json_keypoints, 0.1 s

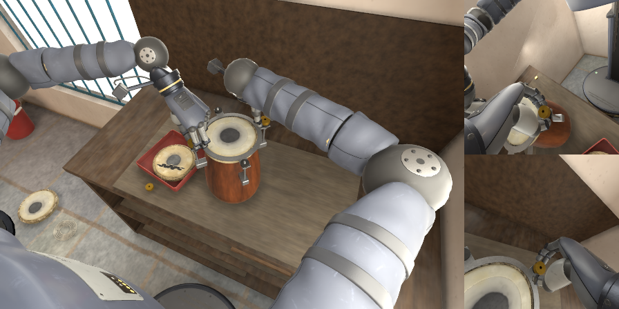R 615 -62 293, -1 0 -100, 95 -32 -1, 27, tips 15 25 125, 24 67 126, 6 67 126, -10 43 56, -22 42 51. L 468 79 293, 1 0 -100, 31 95 0, 26, tips 15 -26 125, 24 -67 126, 7 -68 126, -10 -43 56, -22 -42 51. Base. Camera 143 -209 789, 53 29 -80, 43 -90 -4
{"right": {"points": [615.5, -62.1, 413.4, 592.3, -54.7, 293.6, 637.0, -69.5, 293.3], "thumb": [14.6, 24.8, 124.7], "index": [24.2, 66.5, 125.9], "middle": [6.2, 67.1, 125.5], "ring": [-10.4, 43.3, 55.7], "little": [-22.0, 42.0, 50.8]}, "left": {"points": [467.8, 79.0, 413.0, 475.7, 101.2, 293.1, 461.3, 57.5, 292.9], "thumb": [14.7, -26.4, 124.7], "index": [24.3, -66.8, 125.7], "middle": [6.6, -67.8, 125.6], "ring": [-9.9, -42.7, 56.0], "little": [-21.9, -41.5, 50.6]}, "base": [0.0, 0.0, 0.000]}

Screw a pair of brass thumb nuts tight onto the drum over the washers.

{"right": {"points": [615.2, -63.6, 413.2, 591.5, -65.5, 293.3, 638.2, -61.6, 293.2], "thumb": [14.6, 25.4, 124.6], "index": [24.2, 67.6, 125.9], "middle": [6.1, 67.0, 125.5], "ring": [-10.2, 42.8, 55.7], "little": [-21.5, 41.9, 50.7]}, "left": {"points": [466.9, 79.0, 413.6, 465.0, 102.2, 293.6, 469.1, 56.2, 293.6], "index": [24.2, -66.7, 125.7], "middle": [6.6, -67.9, 125.6], "ring": [-10.2, -42.0, 56.2], "little": [-21.2, -40.7, 51.0]}, "base": [-0.1, 0.0, 0.000]}
